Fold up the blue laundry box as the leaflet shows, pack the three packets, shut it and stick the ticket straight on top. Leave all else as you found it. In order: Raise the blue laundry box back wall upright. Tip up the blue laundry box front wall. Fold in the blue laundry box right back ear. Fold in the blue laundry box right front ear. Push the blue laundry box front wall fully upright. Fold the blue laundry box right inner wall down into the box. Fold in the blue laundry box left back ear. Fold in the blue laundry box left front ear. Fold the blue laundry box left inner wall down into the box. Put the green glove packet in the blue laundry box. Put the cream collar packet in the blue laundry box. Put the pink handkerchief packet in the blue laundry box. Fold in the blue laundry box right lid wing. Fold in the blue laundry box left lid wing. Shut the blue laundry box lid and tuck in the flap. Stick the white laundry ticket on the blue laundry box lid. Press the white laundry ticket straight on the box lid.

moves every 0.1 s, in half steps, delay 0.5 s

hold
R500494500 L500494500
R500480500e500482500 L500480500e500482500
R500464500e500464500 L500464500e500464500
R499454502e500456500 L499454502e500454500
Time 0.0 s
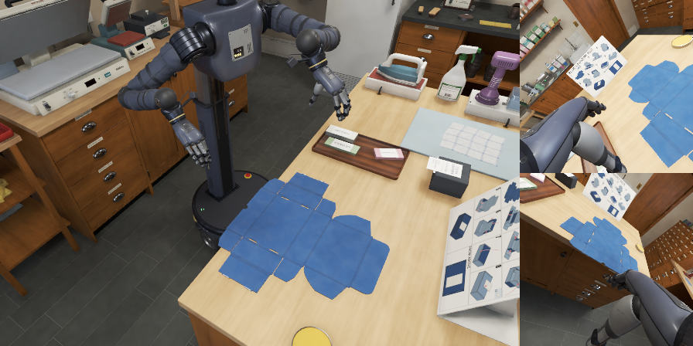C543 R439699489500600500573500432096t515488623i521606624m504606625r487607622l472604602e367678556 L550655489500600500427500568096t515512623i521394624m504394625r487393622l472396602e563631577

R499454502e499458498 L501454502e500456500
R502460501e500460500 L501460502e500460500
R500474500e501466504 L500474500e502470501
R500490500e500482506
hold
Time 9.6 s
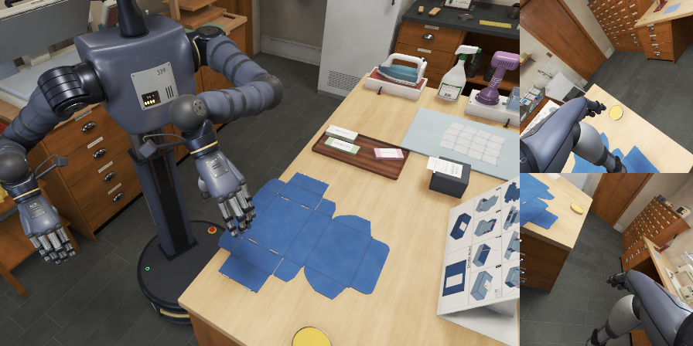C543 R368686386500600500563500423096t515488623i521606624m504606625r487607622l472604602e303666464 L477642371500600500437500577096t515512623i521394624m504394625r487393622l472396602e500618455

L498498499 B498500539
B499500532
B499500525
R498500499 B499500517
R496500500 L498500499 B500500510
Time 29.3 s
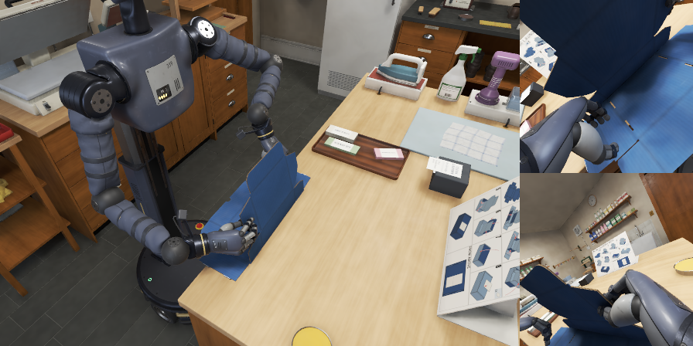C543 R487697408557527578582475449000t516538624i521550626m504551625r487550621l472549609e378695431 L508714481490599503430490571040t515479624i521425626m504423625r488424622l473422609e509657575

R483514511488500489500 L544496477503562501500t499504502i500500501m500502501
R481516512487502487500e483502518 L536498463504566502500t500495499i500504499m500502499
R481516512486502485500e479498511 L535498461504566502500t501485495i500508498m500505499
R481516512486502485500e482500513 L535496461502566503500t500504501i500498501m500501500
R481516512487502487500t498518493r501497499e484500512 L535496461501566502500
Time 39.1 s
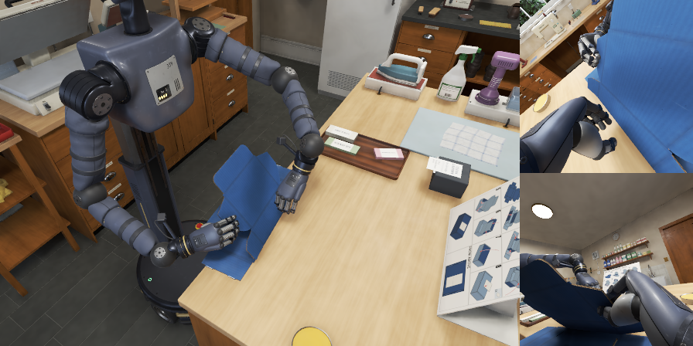C543 R474705417570525567562433460000t516537625i522550626m505551625r487550621l472549609e363693436 L518712443503599517564485576022t515472625i521434626m504435625r488434622l472433609e519647527

R516490488511500514500 L565490573t500504500i500496500m500496500r500496500l500496500
R519490485516498518500e496486456 L545488571494500499500t500512500i500487500m500488500r500489500l500488500
R525488484518498522500 L520484570487498494500t500520500i500480500m500481500r500486500l499480500
R534488479523498528500 L489480569479496490500m500484500r500487500l500484500
R539488475528498532500 L463474566473496487500r500489500
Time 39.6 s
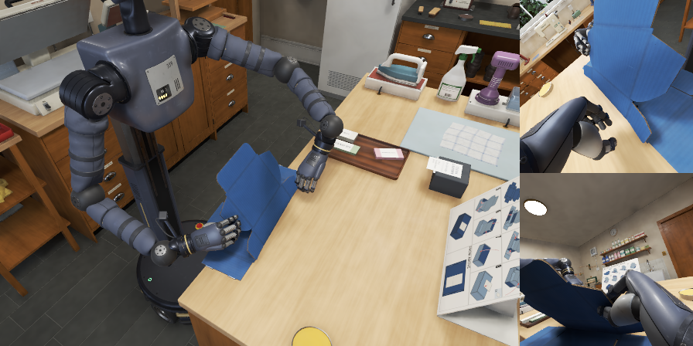C543 R476703415568527568567439457000t516537625i522550626m505551625r487550621l472549609e363693433 L536710464503599517564485576021t515471625i521435626m504435625r488434622l472433609e522644542

R542488473529498534500 L452472566468496487500
R540488473528498532500t501520492r501497499 L455474559471496488500
R526494481517500520500 L470484535481498493500
hold
Ri498490496r501498499 L499500498
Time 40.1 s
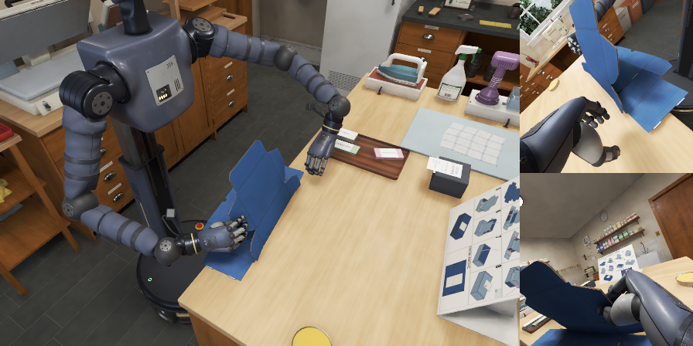C543 R482699411562527574577459451000t516537625i522550626m505551625r487549621l472549609e363689420 L545706483507599508562489578056t515488625i521417626m504418625r488421622l471414610e521641562

hold
Rt500515495i498492497r500498499
Rt500505498i500497499m500499499r500499500
Rt500499500i501501500m500501500r500501500l500501500
Rt500498500i501503501m500503500r500502500l500503500
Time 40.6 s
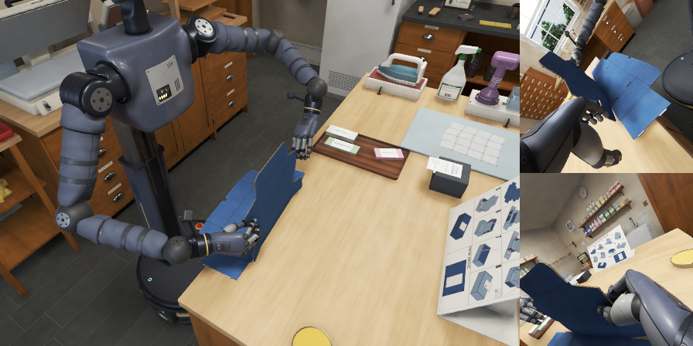C543 R489697407555526579583486447000t516538625i522551626m505551625r488549621l472549609e367683404 L536701494516598488559500580062t515492625i521415626m504415625r488414622l472412609e512638586

Rt500498499i500504501m500504500r500504500l500504500
Rt500497499i500506501m500505500r500505500l500505500
Rt499490500i501518500m500512501r500514501l500514500
Rt499487500i500522499m500513500r500517501l500516500
Rt499492500i499511498m500512500l500512500
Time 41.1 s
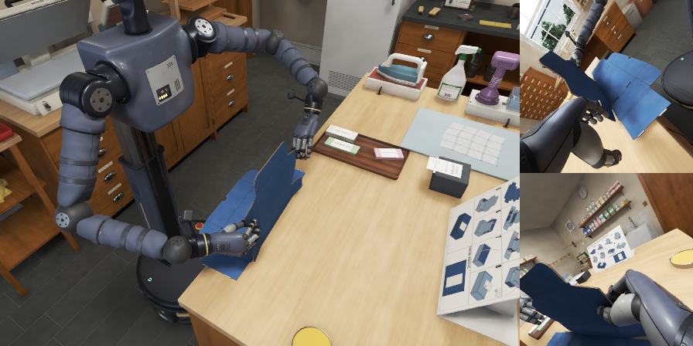C543 R489697407555526579583486446000t516536625i522550626m505551625r488549621l472549609e367682404 L536701494516598488560500580062t515492625i521415626m504415625r488414622l472412609e512638586

Ri499506499m499507500l501509500
hold
Ri500501500
hold
hold
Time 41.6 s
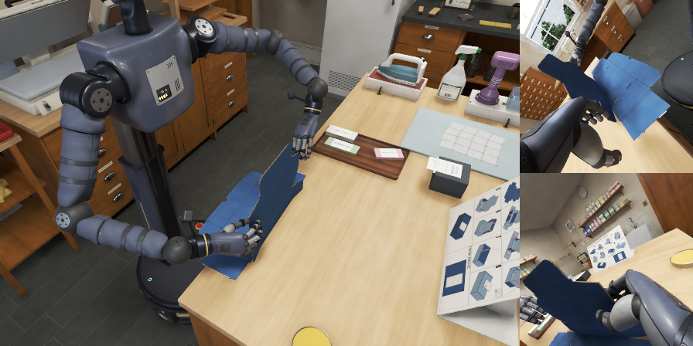C543 R489697407555526579583486446022t515526625i522565627m505563625r488563622l472563609e367683405 L536701494516598488560500580062t515492625i521415626m504415625r488414622l472412609e512638586

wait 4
R498498497501500502500
R488498474502500503500
R477498453505500504500
R473498442506500506500e489480476
R472498440506500506500
R473498442504500507500 L500500500
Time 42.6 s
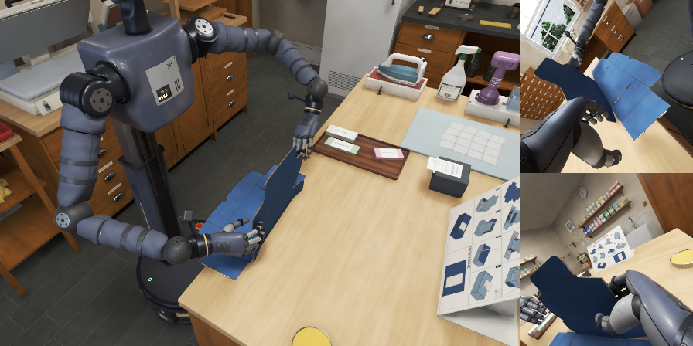C543 R489697407555526579583486446032t515523624i521570625m504570625r488570622l473572609e367683405 L536701494516598488560500580062t515492625i521415626m504415625r488414622l472412609e512638586

R474498448504500507500
R484498467
R495500489
hold
hold
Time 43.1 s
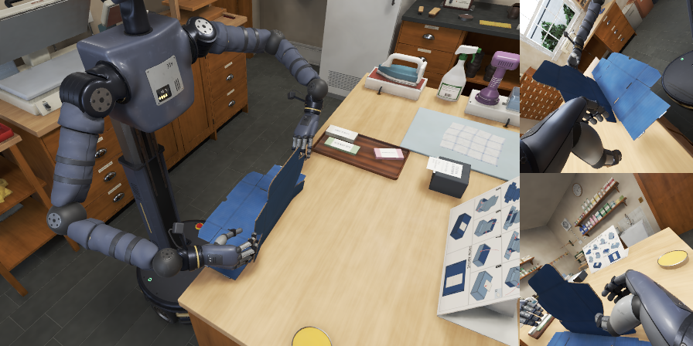C543 R484696395554525580584491446032t515523624i521570625m504570625r488570622l473572609e365679400 L536701494516598488560500580062t515492625i521415626m504415625r488414622l472412609e512638586

hold
Lt500502500i499496500m500505499r500501500
Lt500508501i497490501m500521490r500516496l501506501
Lt500515500i495485500m501535472r501539478l504531495
Lt500517498i495485498m502533457r502541458l507548474
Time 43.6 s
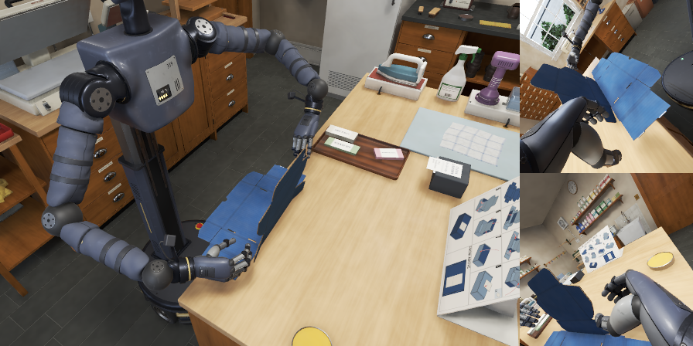C543 R480696388554525581584495446032t515523624i521570625m504570625r488570622l473572609e364677398 L536701494516598488560500580062t515492625i521415626m504415625r488414622l472412609e512638586

Li497490497m502520465r503527456l505540454
Lr502509470l502516457
Lm500502493l500501477
Lm500500495r500501493l501498492
Lr500499495
Lr500499497l500500498
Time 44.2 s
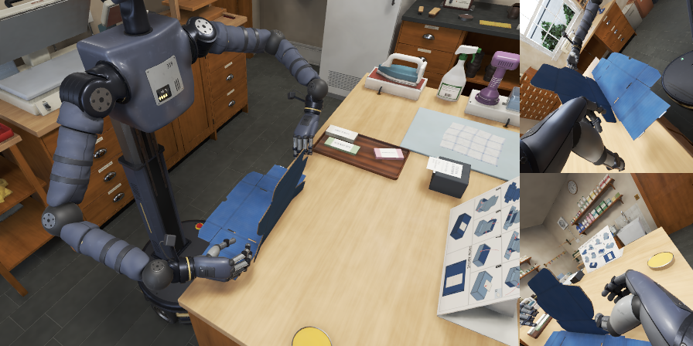C543 R480696388554525581584495446032t515523624i521570625m504570625r488570622l473572609e364677398 L536701494516598488560500580067t515506625i517399625m505450597r488452600l476445604e512638586

Rt500495501i499507501m500494497r500498499 Lm500500499
Rt500483502i498519502m501482483r500484490l501492498
Rt500472501i495529500m502474463r501474473l505475486
Rt500471498i495527497m502483460r502474455l506468467
Rt500480496m501493469r502488459l504478455
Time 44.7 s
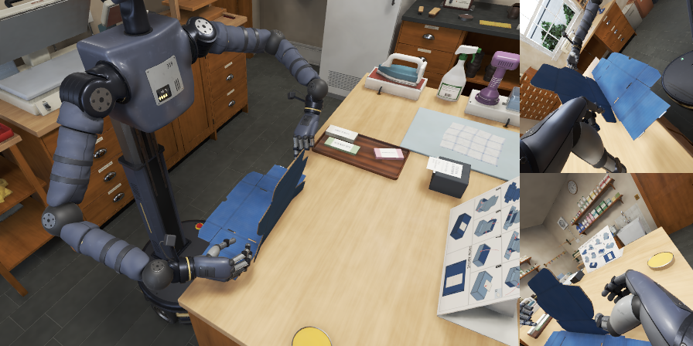C543 R480696388554525581584495446032t515523624i521570625m504570625r488570622l473572609e364677398 L536701494516598488560500580070t515512623i515398625m506456575r490460567l479461560e512638586

Rr501497473l501493468
Rm500499494l500500484
Rt500499500m500500497
Ri500501500l500500498 Lt500497501i499500500
R474508504503500498500l500500498 L484500486500498500500t500499500i500498499e503494498
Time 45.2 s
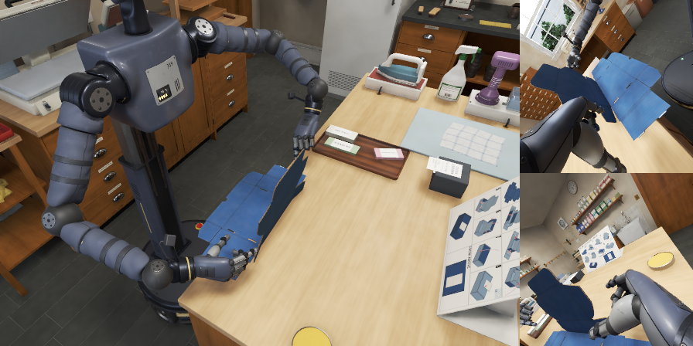C543 R480696388554525581584495446060t515497626i517599626m506544590r489543594l478546594e364677398 L536701494516598488560500580070t515512623i515398625m506456574r490460566l478461559e512638586

R436518512511498495500 L458498467500496500500t500497501i500499500
R409526517515498493500 L441498455500494500500t500499500
R400526518514498491500 L436498451500494500500t500499501i500499500
R403526519514498491500e441498542 L437498450500494500500
R407526518515498493500 L440498450500492500500t500499501i500502501
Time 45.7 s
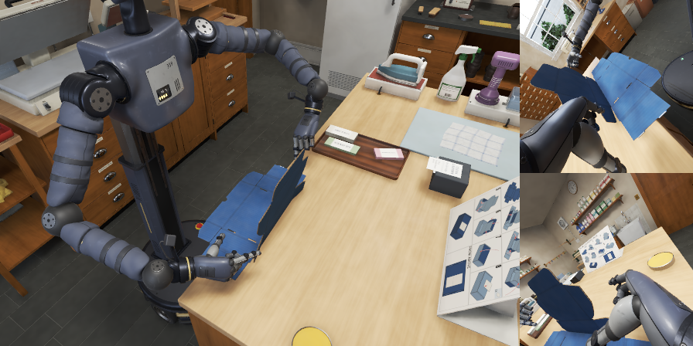C543 R480696388554525581584495446072t515488623i515605624m506544574r490540567l478539561e364677398 L536701494516598488560500580069t515511623i515398625m506456574r490460566l478461559e512638586

R407528518515498493500 L440498450500492500500i500501500
R406528519515496493500 L438498451500494500500t500498501
R406528519515496493500 L438498451500494500500t500495501i500502501
R409526520515498493500e476506548 L438500451500494500500t500489502i500510502m500500497r500500498l501499498
R416530527515498493500 L446506451500494500500t500499500i500503501m500500499r499500500l501500500
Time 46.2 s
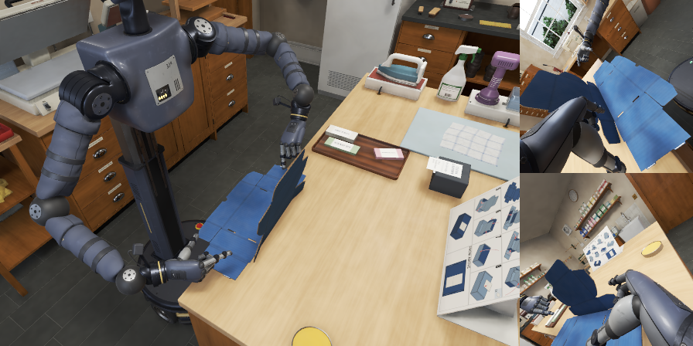C543 R458702392554513583584496446071t515488623i515604624m506544574r490540567l478539559e349678408 L522700482516598489555500583067t515509624i515398625m506456574r490460566l478461559e514639582

R426534537516496492500 L456512452500494500500t500493501i500510501m500500499r500500499l500500499
R443540548515496490500 L469524451500494500500t500485502i500517501m500500497r500500497l500500498
R459546559515498490500 L481536451t501475502i501526501r500500497e502526447
R474552571516498492500 L492544450t500509498i500489498m500500502r500500502l500500502
R484556579518496491500 L502548451t500517497m500501503r500500502l500500502
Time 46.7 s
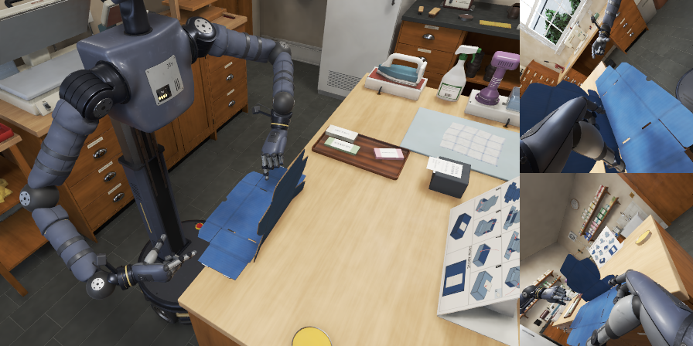C543 R433708397553499585585498447071t515488623i515604624m506544574r490540567l478539559e339677420 L506700469517598491550499587060t515504625i515403626m506456574r490460566l479461559e517645572

R489558583518496491500 L503554453i499479497r500500502
R490558582516498492500 L505554452m500500501r500500501l500500501
R494542561511498495500 L504540465
R497518528505498497500 L500518486
hold
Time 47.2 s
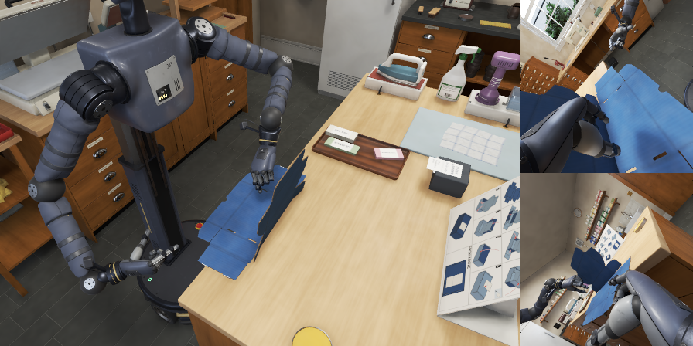C543 R418719411551482584585499448071t515488623i515604624m506544574r490540567l478539559e338681432 L498707456518598492547499588032t515486628i516423628m506456571r490460564l479461557e517652558

hold
hold
hold
hold
R499500498
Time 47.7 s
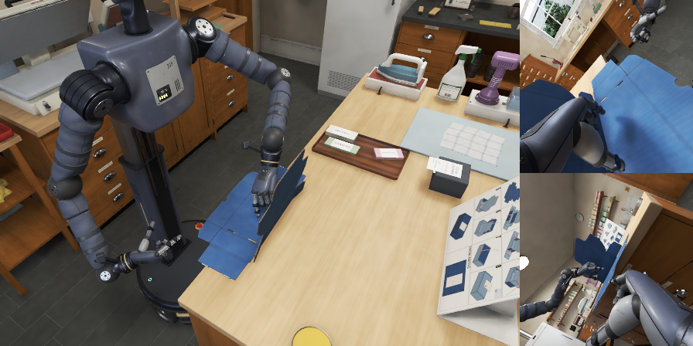C543 R416731428548468582586500449071t515488623i515604624m506544574r490540567l478539559e345687440 L499719446517598492547499588061t515505625i515402625m506457574r490460566l478461560e515658547

R499500498 L500500500
hold
hold
R524512530 L500510500
R547522560e520512525 L499522498
R558526572501500502500 L500528500
